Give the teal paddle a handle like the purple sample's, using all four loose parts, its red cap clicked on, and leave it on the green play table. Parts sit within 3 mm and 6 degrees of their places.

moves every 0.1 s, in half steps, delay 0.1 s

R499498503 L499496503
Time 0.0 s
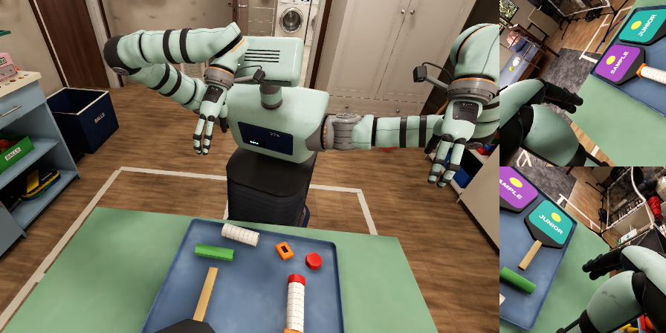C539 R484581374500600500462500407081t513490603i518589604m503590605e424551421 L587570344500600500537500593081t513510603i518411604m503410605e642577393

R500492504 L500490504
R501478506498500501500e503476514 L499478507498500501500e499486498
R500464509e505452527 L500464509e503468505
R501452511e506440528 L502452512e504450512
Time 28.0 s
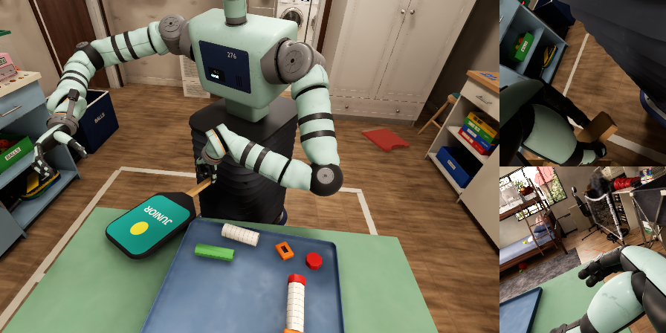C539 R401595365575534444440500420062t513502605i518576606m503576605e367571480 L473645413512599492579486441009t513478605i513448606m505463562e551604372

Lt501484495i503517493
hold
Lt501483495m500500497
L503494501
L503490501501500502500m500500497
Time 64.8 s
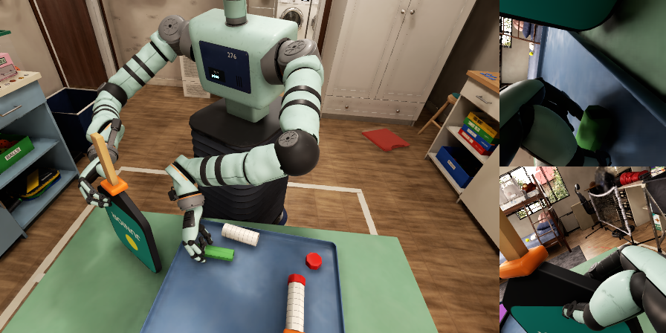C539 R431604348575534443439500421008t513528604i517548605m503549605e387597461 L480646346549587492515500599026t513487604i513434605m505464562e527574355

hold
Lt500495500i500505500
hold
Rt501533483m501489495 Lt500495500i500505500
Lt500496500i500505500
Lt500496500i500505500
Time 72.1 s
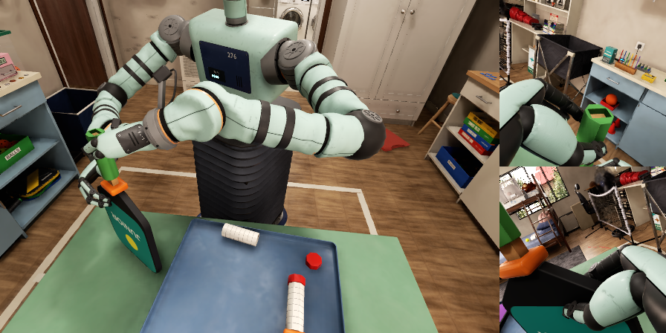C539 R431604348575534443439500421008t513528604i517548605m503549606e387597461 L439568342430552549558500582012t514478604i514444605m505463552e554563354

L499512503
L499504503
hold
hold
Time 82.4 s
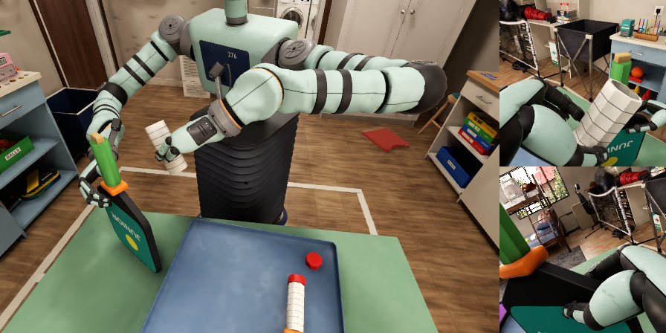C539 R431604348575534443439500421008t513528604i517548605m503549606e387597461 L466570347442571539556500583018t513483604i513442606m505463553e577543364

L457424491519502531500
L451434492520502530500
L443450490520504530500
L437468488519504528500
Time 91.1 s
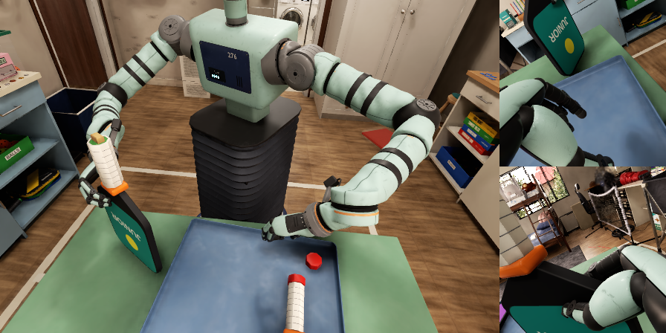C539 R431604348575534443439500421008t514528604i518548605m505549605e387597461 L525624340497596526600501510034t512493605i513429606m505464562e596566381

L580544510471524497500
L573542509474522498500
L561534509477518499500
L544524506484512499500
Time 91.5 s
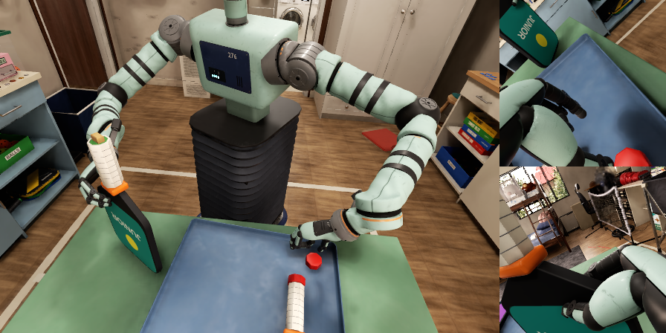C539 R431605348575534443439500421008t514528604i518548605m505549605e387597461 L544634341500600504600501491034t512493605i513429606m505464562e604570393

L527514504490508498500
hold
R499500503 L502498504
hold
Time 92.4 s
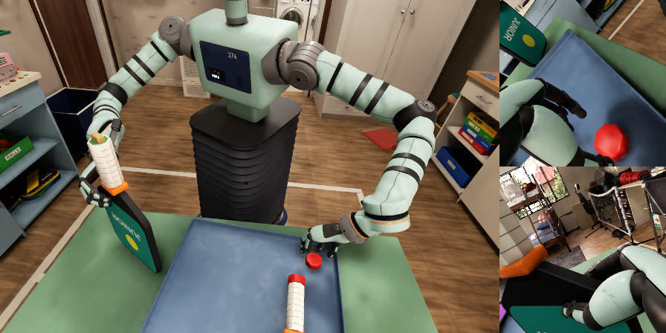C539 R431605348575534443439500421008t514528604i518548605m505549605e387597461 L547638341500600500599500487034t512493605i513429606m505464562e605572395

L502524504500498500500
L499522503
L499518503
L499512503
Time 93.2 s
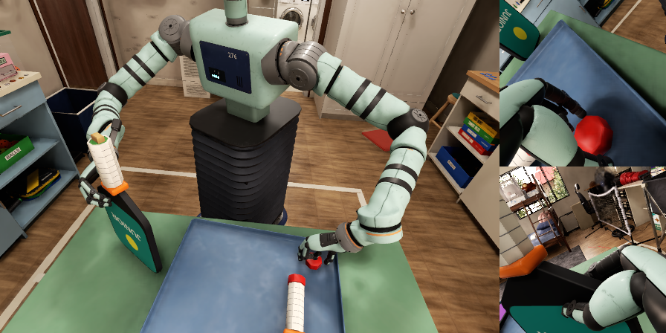C539 R431605348575534443439500421008t514528604i518548605m505549605e387597461 L548646342500600500599500488034t512493605i513429606m505464562e604578396

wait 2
Lt500496500i499503500
hold
Lt500496500
Lt500496500i500504500
Lt500496500i500505500
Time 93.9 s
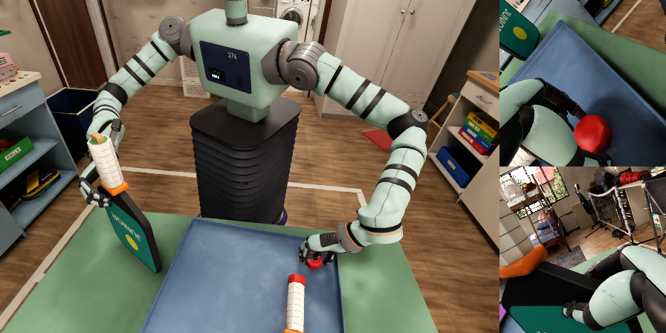C539 R431605348575534443439500421008t514528604i518548605m505549605e387597461 L548646342500600500599500488029t513489605i512432606m505464562e604578396

Lt500496500i500505500
Lt500496500i500507500
Lt500496500i500507500
Lt500498500i501505499
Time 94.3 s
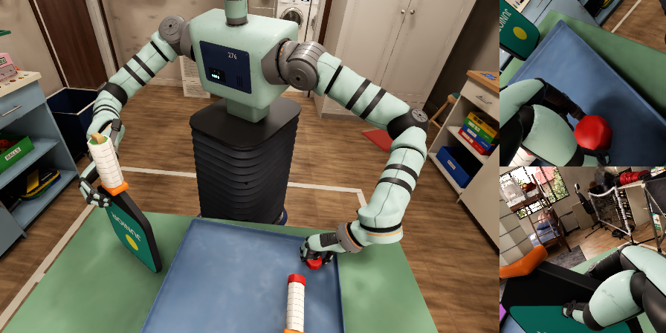C539 R431605348575534443439500421008t514528604i518548605m505549605e387597461 L548646342500600500599500488023t513485605i512437606m505464562e604578396

Lt501490498i502511497m500500498
Lt501482496i502517495m500500497
Lt501479495i502519495
L498490501i502519495m500500497
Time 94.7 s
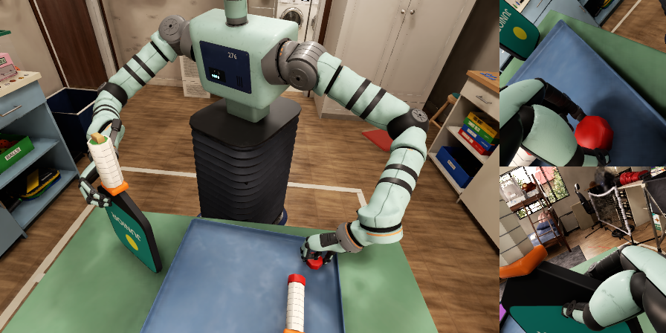C539 R431605348575534443439500421008t514528604i518548605m505549605e387597461 L548646342500600500599500488021t513485605i513440605m505464560e604578396

L496480502501498502500
L489466497504496500500t502480495m500500497
L476450488509490500500
L456440480513484500500
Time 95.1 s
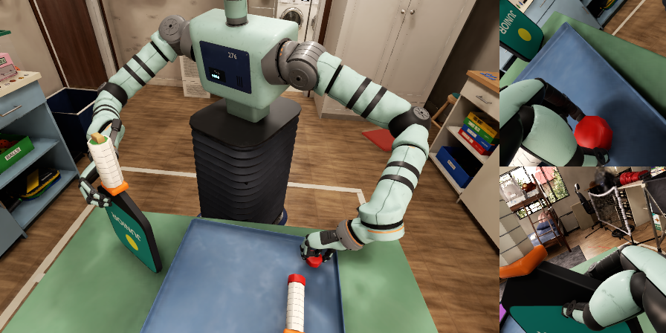C539 R431604348575534443439500421008t514528604i518548605m505549605e387597461 L547642341500600502599500490020t513484604i512439605m505464557e604576395

L435436471518480500500m500500498
L422438464521478500500
L419440462522476502500
L416440461521474505500i503520494m500499498
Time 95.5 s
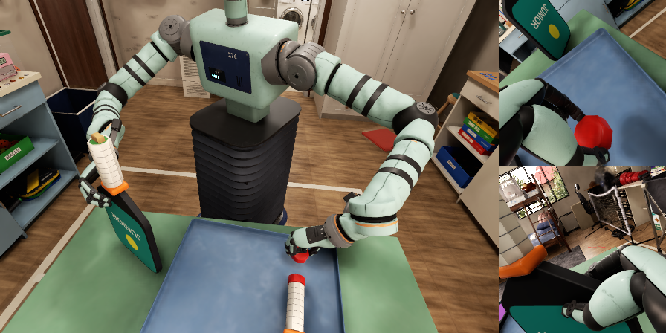C539 R431605348575534443439500421008t514528604i518548605m505549605e387597461 L533630335500599515600500504020t513484604i512439605m505463555e598570384

L416440461521474505500
L416440461521476505500
L416442461519476506500
L416442461518474509500
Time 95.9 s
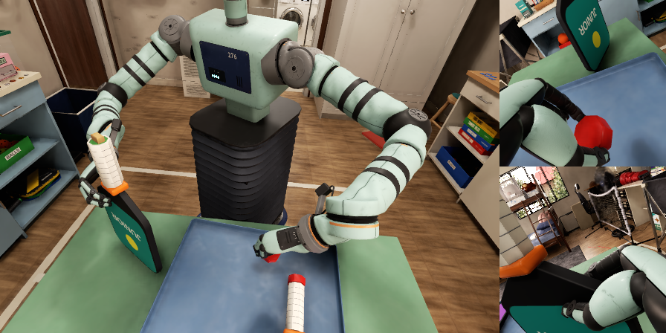C539 R431605348575534443439500421008t514528604i518548605m505549605e387597461 L515617327493595531597500523020t513484604i512439605m505463553e587569372

L416442461518474509500
L414444462518474509500
L414444462519474510500
L421446465517476511500
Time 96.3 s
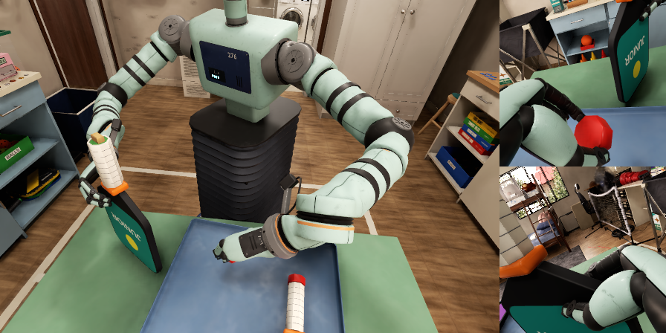C539 R431605348575534443439500421008t514528604i518548605m505549605e387597461 L496604318481589542591500541020t513484604i512440605m505463553e573570363

L430452469515478510500
L445462477509482509500t500481496
L461474487506488506500
L479486495
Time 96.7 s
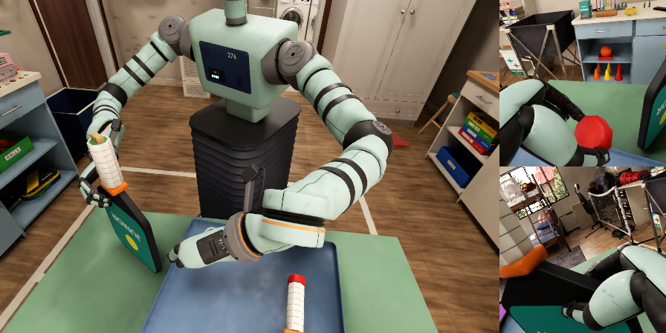C539 R431605348575534443439500421008t514528604i518548605m505549605e387597461 L479594310467581549583500556021t513484604i512440605m505463553e559568357

L493494499t501480495
hold
L499496503
hold
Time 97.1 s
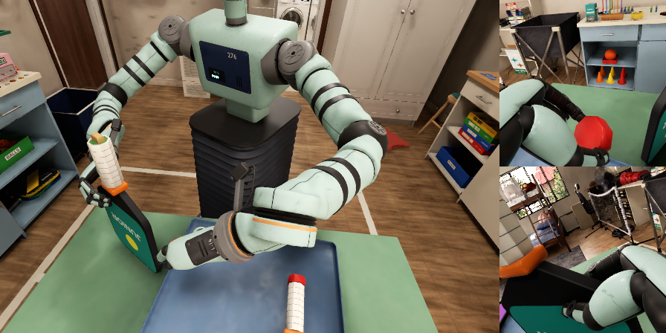C539 R431605348575534443439500421008t514528604i518548605m505549605e387597461 L477593310466580549582500557021t512484604i512440605m505463553e559568356

L497494504
L495490507497504499500
L489482513494512497500
L480470517493518495500
L472460524490524494500
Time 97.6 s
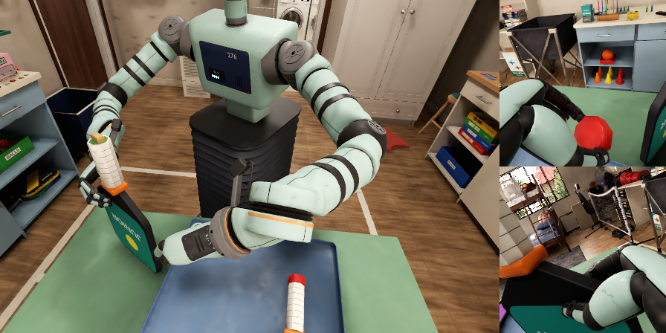C539 R431605348575534443439500421008t514528604i518548605m505549605e387597461 L476591311468582548584501554021t512484604i512440605m505463553e557567356

L468456528487530493500
L466452529485532492500
L464450530484532495500
L465452532484532495500
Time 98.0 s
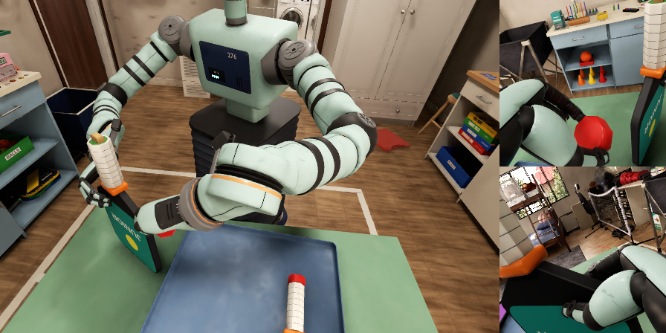C539 R431605348575534443439500421008t514528604i518548605m505549605e387597461 L470582316483587545594501535021t512484604i512440605m505463553e549562353

L467452531484532495500
L467452531485532497500
L465452532484532499500
L467450531484532499500
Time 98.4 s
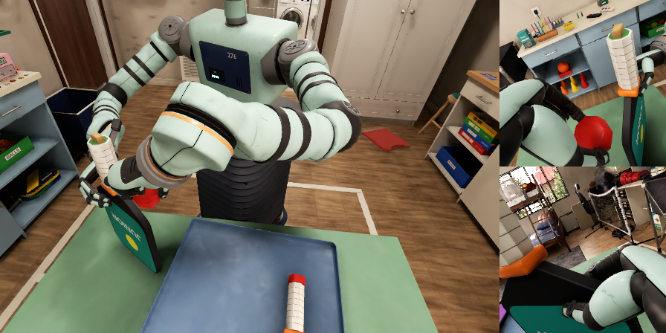C539 R431605348575534443439500421008t514528604i518548605m505549605e387597461 L463573322496593537599500510021t512484604i512440605m505463553e540556352

L468452533484532499500
L468454533483532502500
L468452533483532502500
L468456533483532502500
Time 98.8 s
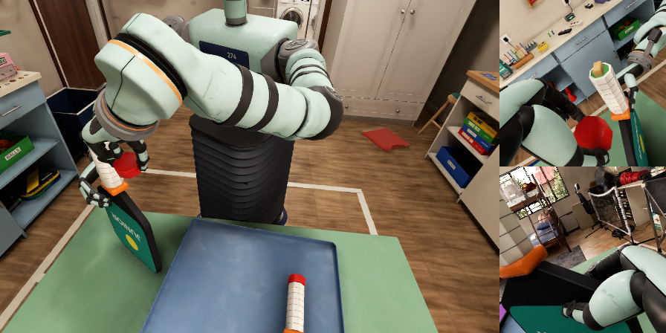C539 R431605348575534443439500421008t514528604i518548605m505549605e387597461 L456563328503597524599501485021t512484604i512440605m505463553e530550352

L466464534484532504500
L462474536485530506500
L460484539486532507500
L461494541486530507500
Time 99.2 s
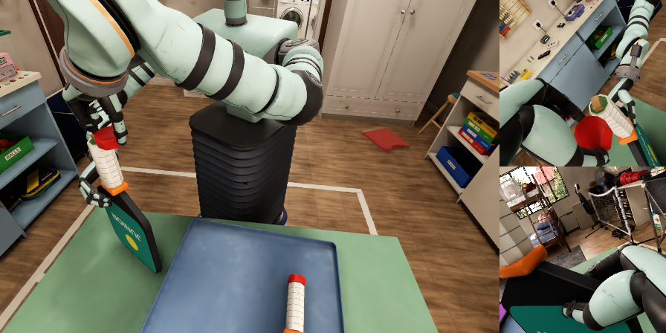C539 R431605348575534443439500421008t514528604i518548605m505549605e387597461 L448555335505599511592500462021t512484604i512440605m505463553e521545353

L463498537488526507500
L472498528489520506500
L483498520493514504500
L492498511
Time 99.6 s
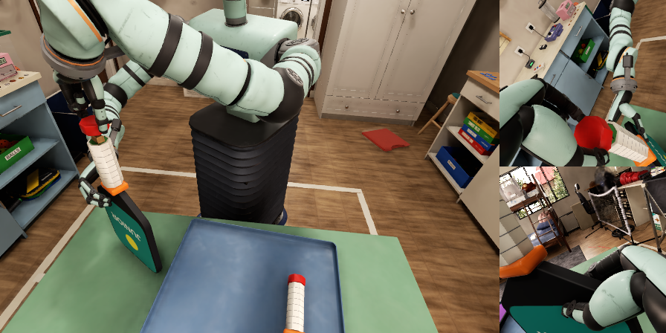C539 R431605348575534443439500421008t514528604i518548605m505549605e387597461 L440555342501600501583500444021t512484604i512440605m505463553e514545355

L497498506501502502500
hold
L501498502
hold
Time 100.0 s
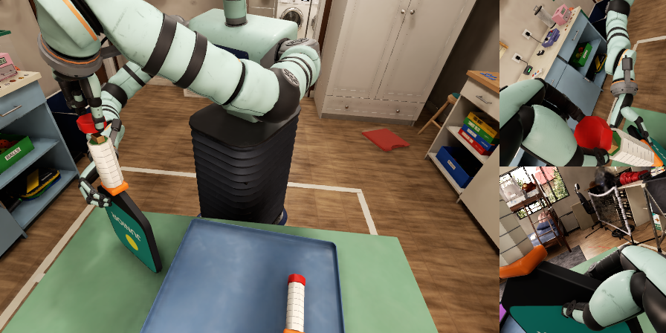C539 R431605348575534443439500421008t514528604i518548605m505549605e387597461 L438555343500600500581500441021t512484604i512440605m505463553e513545355

L501498502497500499500
L501500502
L502502504499502498500
L502506504499502498500
L501506502498500496500
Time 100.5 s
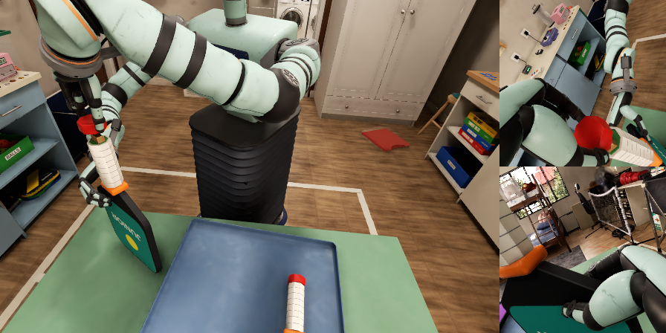C539 R431605348575534443439500421008t514528604i518548605m505549605e387597461 L439555343500600499580499441021t512484604i512440605m505463553e513545355

L501506502498500496500
L502506504
L502508504
L501506502
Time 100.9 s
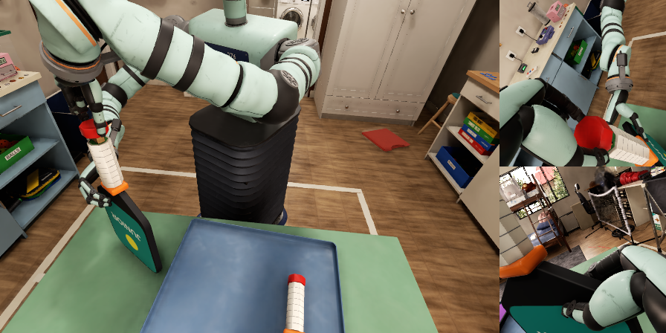C539 R431605348575534443439500421008t514528604i518548605m505549605e387597461 L439558343502600498580497440021t512484604i512440605m505463553e513546355

L501506502
L501506502
L501504502
L501502502
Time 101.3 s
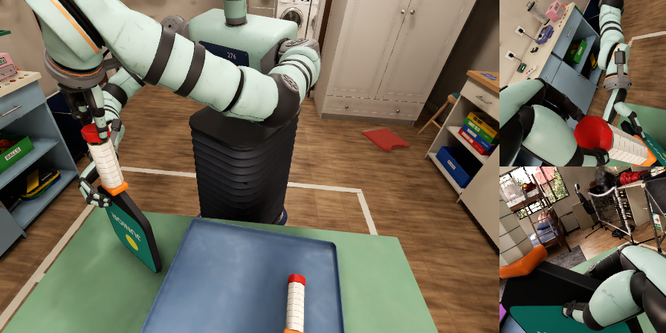C539 R431605348575534443439500421008t514528604i518548605m505549605e387597461 L439560343502600498580497440021t512484604i512440605m505463553e513548355

hold
hold
hold
L501500502
L501502502
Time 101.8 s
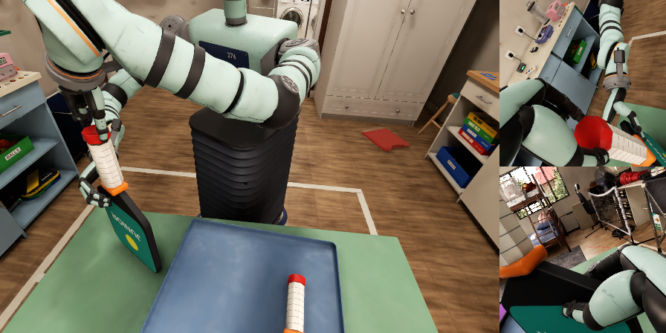C539 R431605348575534443439500421008t514528604i518548605m505549605e387597461 L439560343502600498580497440021t512484604i512440605m505463553e513548355

L501506502497502499500
L501508502
L501510502
L503512501i503518495
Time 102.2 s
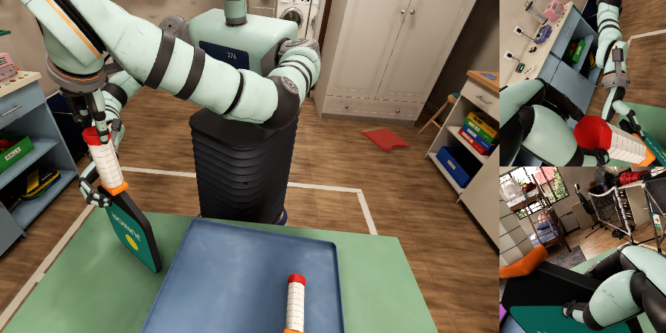C539 R431604348575534443439500421008t514528604i518548605m505549605e387597461 L439561344502600497580496440021t512484604i512440605m505463553e513549355

L502510499
hold
L499502498
L500496500
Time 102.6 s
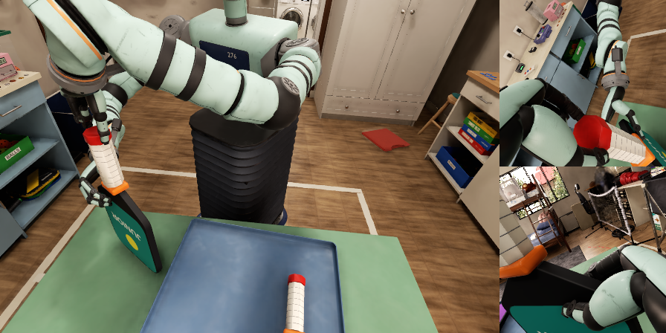C539 R431605348575534443439500421008t514528604i518548605m505549605e387597461 L439561344502600497580496440020t512484604i512440605m505463553e514549355

L503494501
L503492501
hold
L502494504
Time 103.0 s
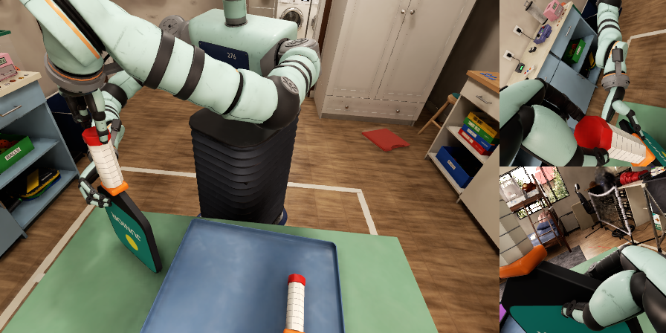C539 R431605348575534443439500421008t514528604i518548605m505549605e387597461 L438561343503600497580496440021t512484604i512439605m505463553e513548355

hold
hold
R501496502
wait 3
Rt501528487i499482491m499490496
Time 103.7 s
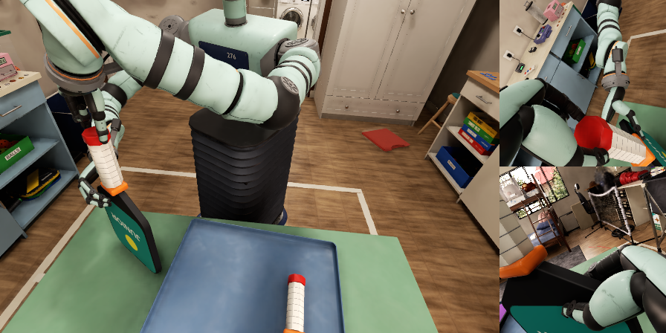C539 R431604348575534443439500421008t514528604i518548605m505549605e387597461 L439561343502600497580496440021t512484604i512439605m505463553e514548355

Rt500513496i500492497m499496498
Rt501500500i501500500m501500500
Rt501499500i501501500m501501500
Rt500499500i500502500m501502500
Rt500499500i500502500m500502500
Rt500496500i500505500m500504500
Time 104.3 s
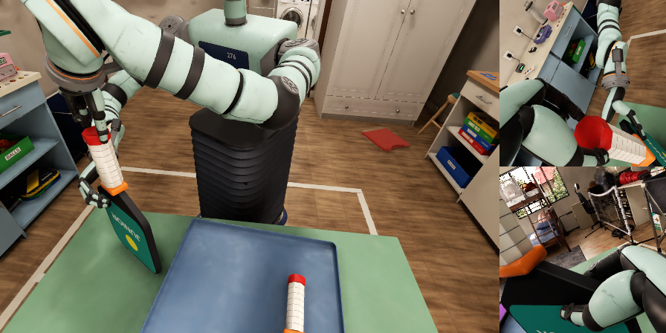C539 R431604348575534443439500421013t514526605i518551606m505551606e387597461 L439561343502600497580496440021t512484604i512439605m505463553e514548355

Rt499491499i500509499m500509499
Rt499490500i500511500m499511500
hold
hold
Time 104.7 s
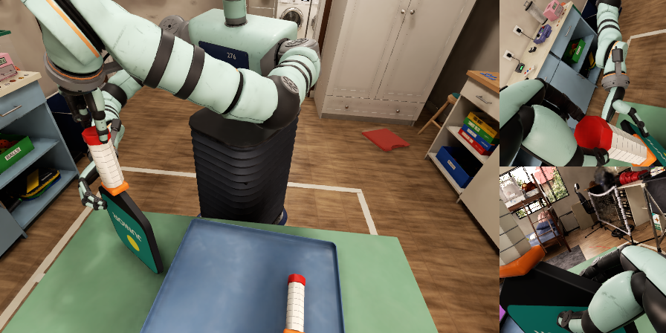C539 R431604348575534443439500421034t513516605i518562606m504562606e387597461 L439561343503600497580496440021t512484604i512439605m505463553e513548355

hold
hold
hold
hold
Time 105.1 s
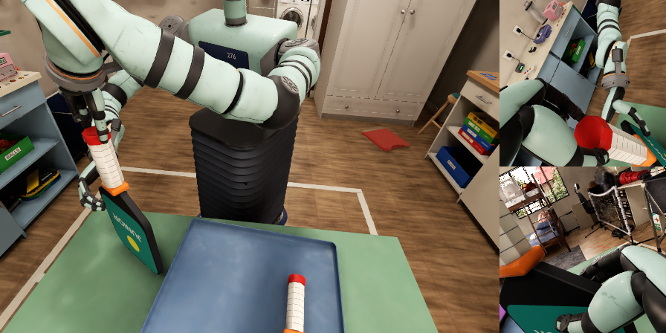C539 R431604348575534443439500421036t513515605i518563606m504563606e387597461 L439561343503600497580496440021t512484604i512439605m505463553e513548355

R497498506
R490496512
R479490520
R468482528501500502500
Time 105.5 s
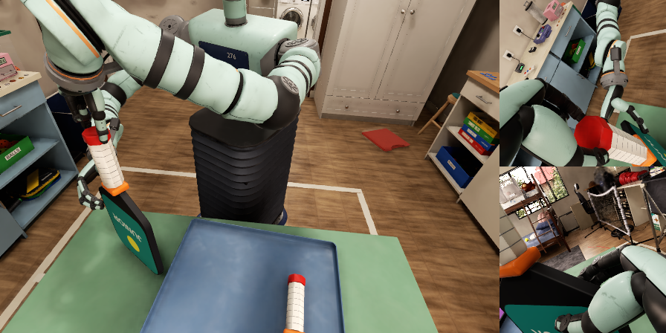C539 R428604350575534443439500421036t513515605i518563606m504563606e385596463 L439561343503600497580496440021t512484604i512439605m505463553e513548355

R460468532503500505500 L499492503503498501500
R459454533506500508500 L498488501504496503500
R462438531511500512500 L497488499502492504500
R469426528514498518500 L494488497502484504500
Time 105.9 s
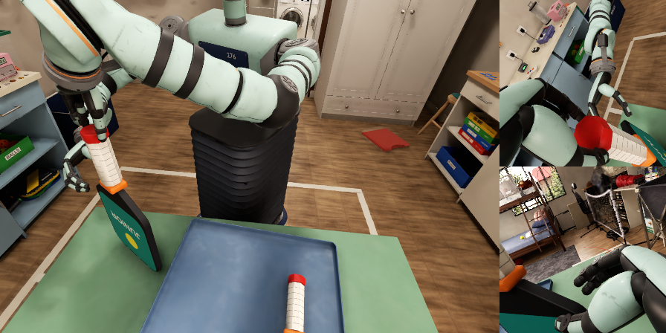C539 R420597356573540444439500421036t513515605i518563606m504563606e378589468 L438560343501600499581498441021t512484604i512439605m505463553e513548355

R474426523515498519500 L488490495503474501500
R479432520514500518500 L486494496501468502500
R485448515509500513500 L487498498498470501500
R492466511506498508500 L490502498500474500500
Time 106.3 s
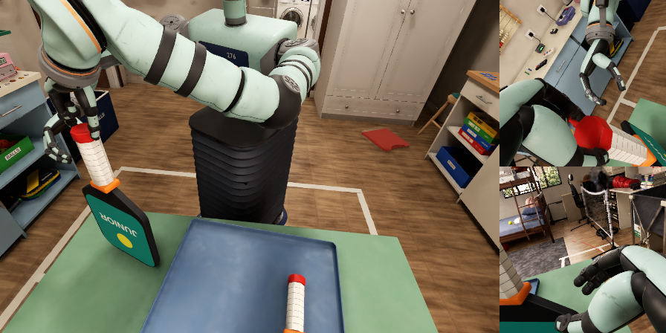C539 R414582361566555449439500421036t513515605i518563606m504563606e369567470 L434559342501600500592499461021t512484604i512439605m505463553e514548355

R497482506 L494504506500480500500
R499492503501500502500 L501506515498488501500
L509504529
L513502543t502479495
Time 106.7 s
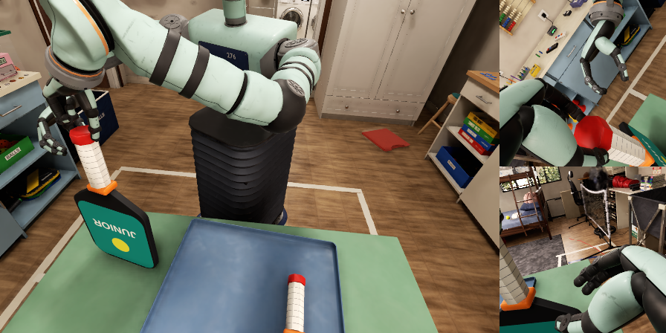C539 R413580362565557450439500421036t513515605i518563606m504563606e369564470 L434561344501600499596499471021t512484604i512439605m505463553e516549354

L516502552
L518504560502500499500
L523510569
L524514576
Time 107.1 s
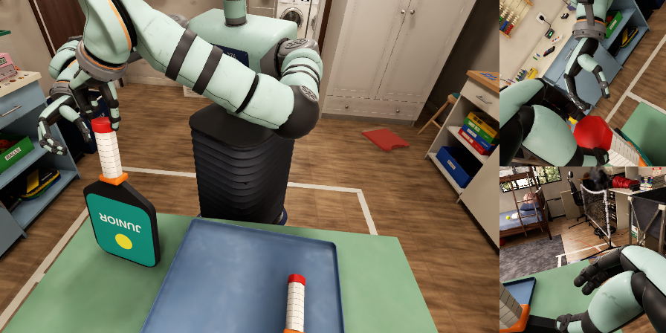C539 R413580362565557450439500421036t513515605i518563606m504563606e369564470 L437562356501600499596499471020t512484604i512439605m505463553e522551353

L525520582
L525526586
L527532585
L527538585
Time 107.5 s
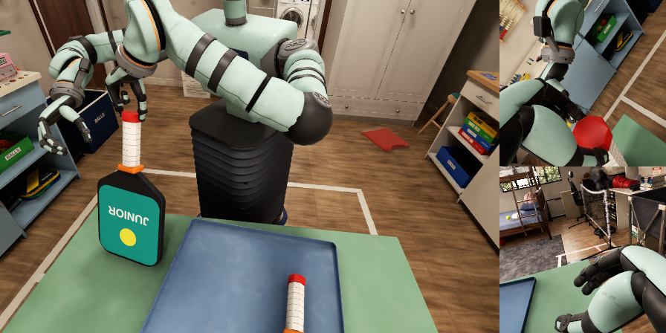C539 R413580362565557450439500421036t513515605i518563606m504563606e369564470 L443567374500600499596499471020t512484604i512439605m505463553e528554352

L526544584e507532501
L524546580
L521552570
L518558560
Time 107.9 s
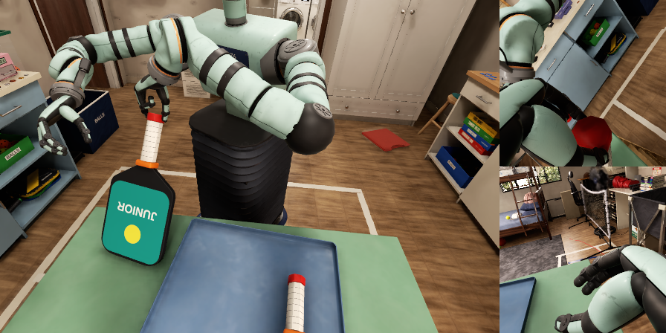C539 R413580362565557450439500421036t513515605i518563606m504563606e369564470 L448578391500600499596499471020t512484604i512439605m505463553e530559352

L511562535
L503566505
L495572478e516568514
L489576458e521572518
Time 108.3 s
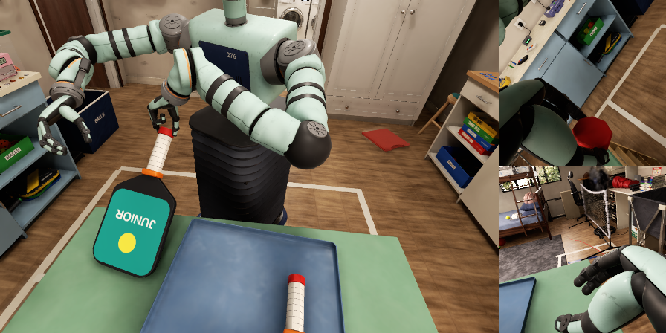C539 R413580362565557450439500421036t513515605i518563606m504563606e369564470 L449593396501600500596499471021t512484604i512439605m505463553e531568353

L487576450e521564518
L487576450
L488578452
L489578454
